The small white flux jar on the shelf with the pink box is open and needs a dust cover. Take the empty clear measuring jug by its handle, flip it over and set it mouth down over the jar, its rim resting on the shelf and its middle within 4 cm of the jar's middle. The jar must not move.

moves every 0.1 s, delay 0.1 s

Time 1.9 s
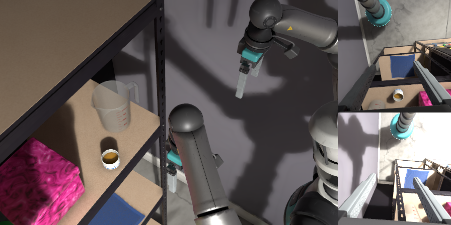C553 R551687412500600500444500417080e610661416 L509709356501600499444500417080e530675298

hold
R497500502500501501500
R493501505499504504500
R485502511499508508500
R477503517498513512497
R470504523497517516500
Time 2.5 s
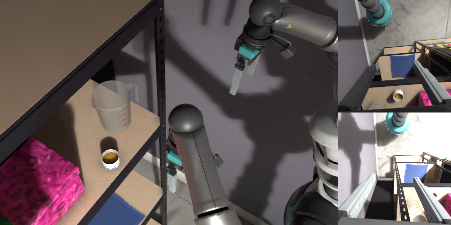C553 R546688415492600499437494422077e610662418 L509709356501600500444500417080e530675298

R465504527497520519500e505509521
R462503530496521520500e505511523
R462501532495521521496e504512522
R463499532494521521500e505511519
R464497532493521521500
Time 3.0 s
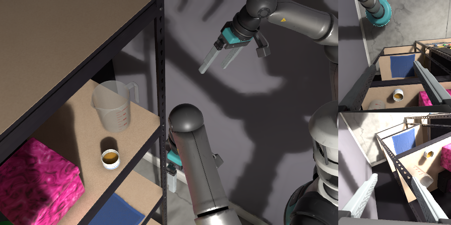C553 R527690431458591501420464452073e612667427 L509709356501600500444500417080e530675298

R465496532492520521500
R466495532491519521496
R466495531489518521500
R466495530488517521500
R467495527487516521500e499508509
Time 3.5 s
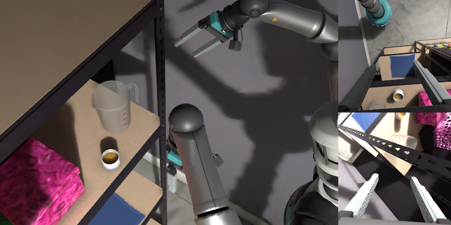C553 R509687448428569508430429489069e614672435 L509709356501600500444500417080e530675298

R468495525485514521496e498508508
R468497522483513521500
R468499519481512520497
R469501516480510519500
R471503513480508518500
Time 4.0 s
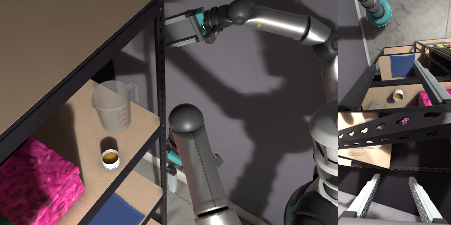C553 R491686460410542511463412529062e611677440 L509709356501600500444500417080e530674298

R472506511479507517500
R473509509477506517496
R474512508476505516500
R475515507475504515497
R477518508475503514500
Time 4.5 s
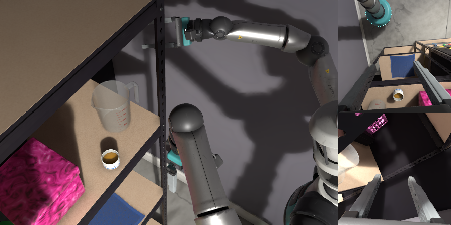C553 R477691465402517510494426567055e603686444 L509709356501600500444500417080e530674298

R479521508475502514500
R482524509474501514500
R485527510474501514495
R489527510476500513500
R493526509480499511500
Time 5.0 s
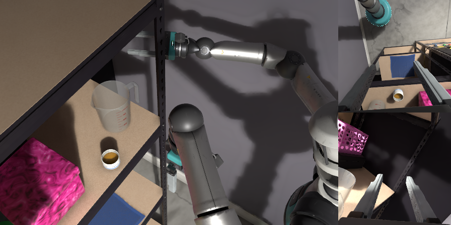C553 R467704470401497510510467594050e594707450 L509709356501600500444500417080e530674298

R497525509482499510500
R500524506484497510500
R504523504487496510500
R507523505489496510497e496549489
R510524501490493510500e498543487
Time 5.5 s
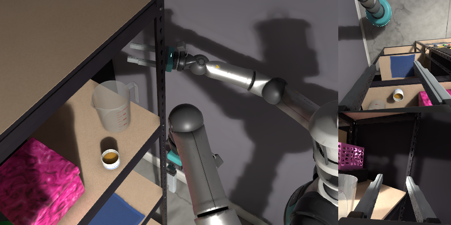C553 R466717473402482508509498600050e589737449 L509709356501600500444500417080e530674298

R517529493492487510500e501543485
R524535485496482508500
R530537477501478504500
R531535472505476500500
R528532472506478497500
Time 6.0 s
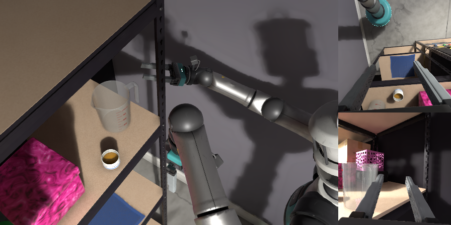C553 R478735466406471481479506598047e592757444 L509709356501600499444500417080e530674298

R522528476506482495500
R515520483505487495500
R509512490503492497500
hold
hold
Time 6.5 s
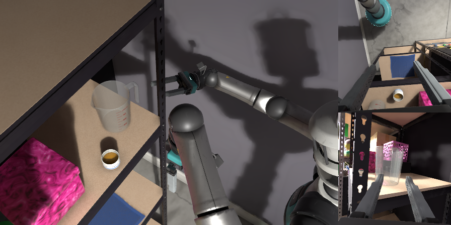C553 R487746457412479457456500590047e596758446 L509709356501600499444500417080e529674298

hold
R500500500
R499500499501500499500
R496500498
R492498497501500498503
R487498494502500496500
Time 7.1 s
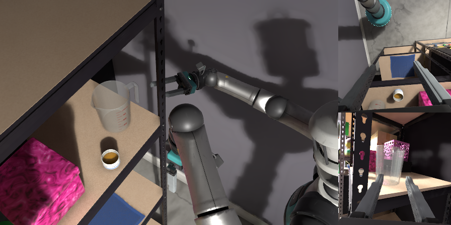C553 R486746456412480456455500590048e596757446 L509709356501600499444500417080e530674298

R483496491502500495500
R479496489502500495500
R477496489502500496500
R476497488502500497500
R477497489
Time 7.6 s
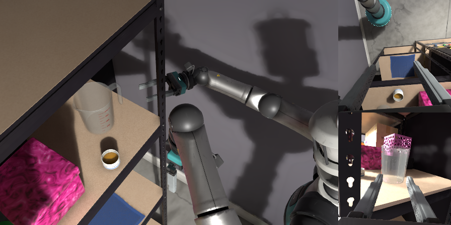C553 R476744451411489455455500589050e588751444 L509709356501600499444500417080e530674298

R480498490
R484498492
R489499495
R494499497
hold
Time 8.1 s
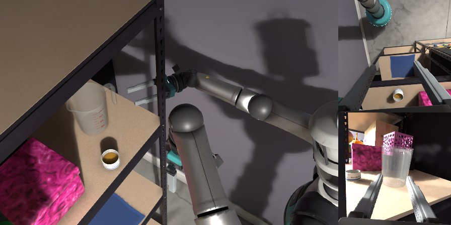C553 R467743447411490455455500589050e577745437 L509709356501600499444500417080e530674298

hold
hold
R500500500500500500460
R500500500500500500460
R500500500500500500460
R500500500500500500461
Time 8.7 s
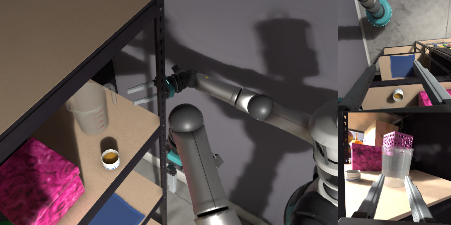C553 R467743446411490455455500589039e577744437 L509709356501600499444500417080e530674298

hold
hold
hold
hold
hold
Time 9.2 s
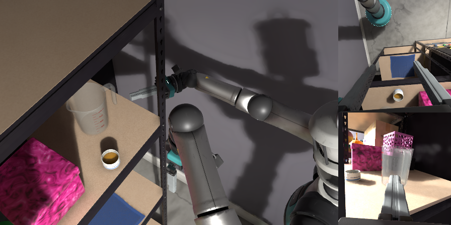C553 R467743446411490455455500589000e577744437 L509709356501600499444500417080e530674298

hold
R503500502500500500507 L498502499501503502500
R507501505499500501515 L494504498503506505500
R515503508499500502500 L489506496506511508500
R521504510499500503520 L485509494508515512495
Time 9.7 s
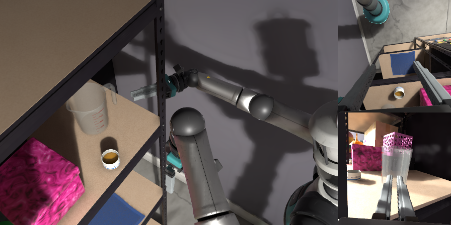C553 R469743448411488455455500589014e578745438 L507710356496600503439500421080e529675296

R527504513498500504500 L482511493509518516500
R530504514498500504516 L480512493510520518494
R528504514498500504500 L479513494510521519500
R524503512498500503506 L479513495510520520497
R517502508499500502500 L480512496510519521500
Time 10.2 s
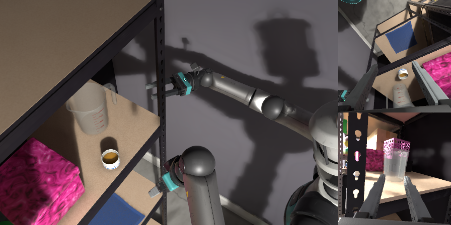C553 R483746455412481456456500590043e592755445 L497717352471592526417489446070e528687278

R511502505499500502500 L481511496510517522497
L481511496509516524500
L481512497509515525497
R500499500 L482512498508514525500
L484511498507513526496
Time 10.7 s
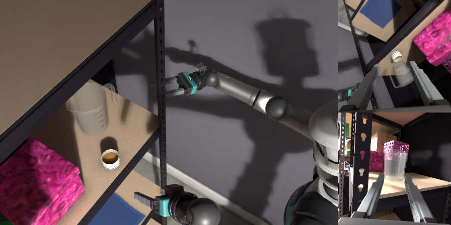C553 R487746457412479457456500590044e596758446 L486723351448566554415459467064e530711261

L486511499506512527500
L487511500504511527496e521548486
L488512502502510528500
L491512503501509529496
L494511505500508529500
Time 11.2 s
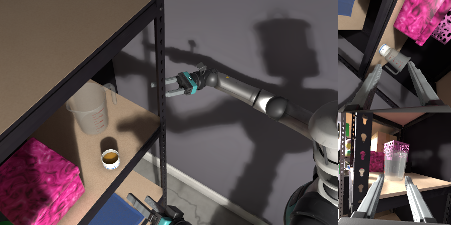C553 R487746457412479457456500590044e596758446 L478729351436531570439423479052e540737253

L495511507498507529496
L497511510495507529500
L499511513493506529495
L501510517492506529500
L501510521490505529496
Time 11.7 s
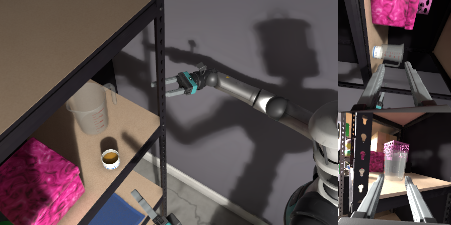C553 R487746457412479457456500590044e596758446 L476735356437502578485401491043e547749252

L501510525489504529500
L501509529488504528497
L499509533487502528500
L498508537487501527500
L497507541487500527500
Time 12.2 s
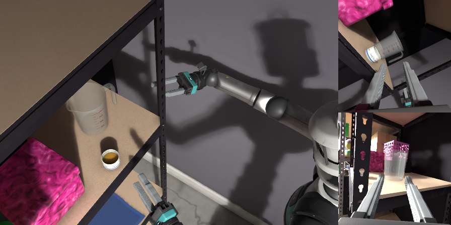C553 R487746457412479457456500590044e596758446 L476740371445488582538408512036e540759261

L495506544486499526500
L493505548486497525500
L492504551485496525500
L490503555483495525500
L488503557482494524500e473496552
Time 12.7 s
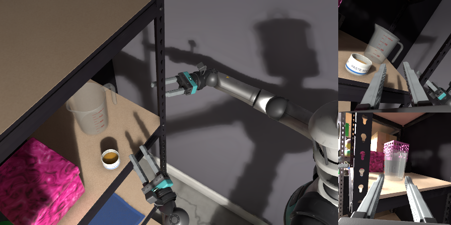C553 R487746457412479457456500590044e596758446 L473742397448484584574442535036e526766281

L487502558481493522500e475492555
L488502557480492519500
L488502552481491516500
L489501544483492514500
L492501531488494509500
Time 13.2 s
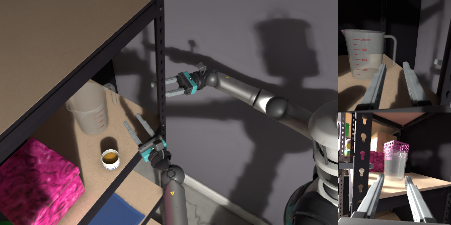C553 R487746457412479457456500590044e596758446 L467742427442492581581488557036e514760310

L494501519492496505500
L497502509496498502500
hold
hold
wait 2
L497499501
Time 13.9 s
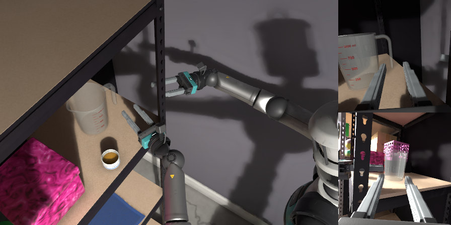C553 R487746457412479457456500590044e596758446 L465742434438496578579500562036e512756321

L494498504499499499500
L489497508498499498500
L485497511498499498503
L482496515498499499500
L481497518498499499500
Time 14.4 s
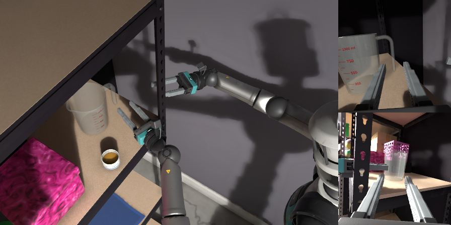C553 R487746457412479457456500590044e596758446 L461741438437499578578500563039e511753325

L481498519
L483500519
L485500518
L487500515
L491500511
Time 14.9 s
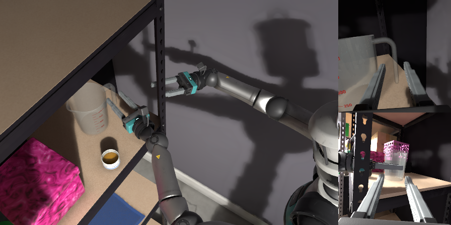C553 R487746457412479457456500590044e596758446 L452741448437501577577500563039e512747338

L494500506
L497499503
hold
hold
L501501500500500500461
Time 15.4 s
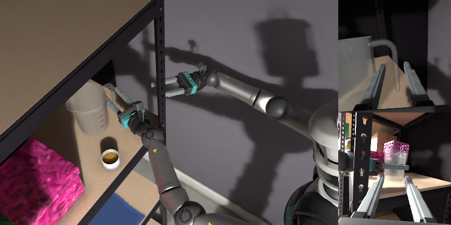C553 R487746457412479457456500590044e596758446 L449740451437501577577500563039e514745343

hold
hold
hold
hold
hold
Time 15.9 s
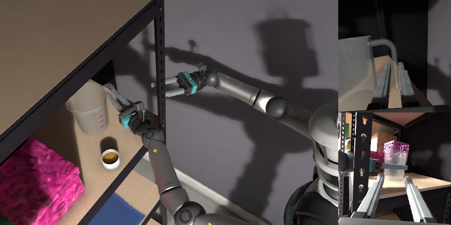C553 R487746457412479457456500590044e596758446 L449741451437501577577500563010e514745343

hold
hold
L499493500
L499485500
L500480500
R500500500 L500482500
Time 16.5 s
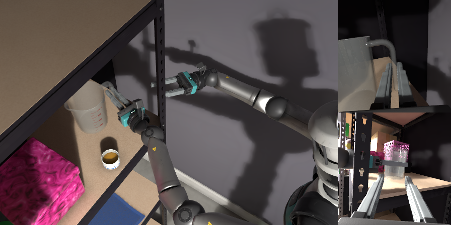C553 R487746457412479457456500590044e596758446 L449737451437501577577499563009e513743343

L500489499
hold
L500499500
hold
L500498500
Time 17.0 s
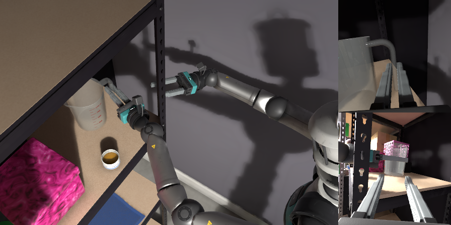C553 R487746457412479457456500590044e596758446 L449733451437501577577500563009e512740342

L500493499502499498500
L499486497505497494500
L499474495511495488500
L498465491516494483500
L496458486520493480500
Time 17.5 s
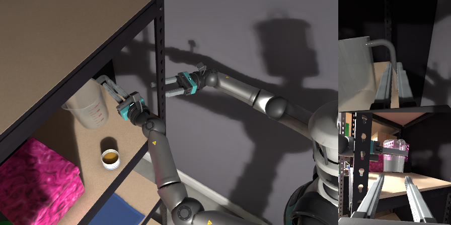C553 R487746457412479457456500590044e596758446 L448725449433501574573482566009e512738343

L494455480523492478500
L494457475525491477500
L494462471526491478500
L493470466526491479500
L492477462527491480500
